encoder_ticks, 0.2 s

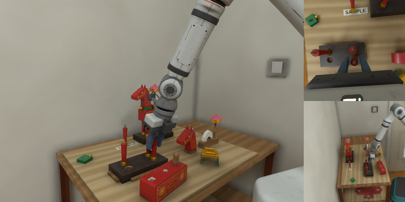R joints -32 33 121 -28 9 42, 508 258 911, 30 10 -95, 29 -96 -1, 33. Torso joints 554. Camera -80 515 1177, 91 -38 -17, -38 -92 2
1687,2424,3423,1724,2149,2530,33,554

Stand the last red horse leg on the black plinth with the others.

1687,2424,3424,1724,2149,2530,33,554
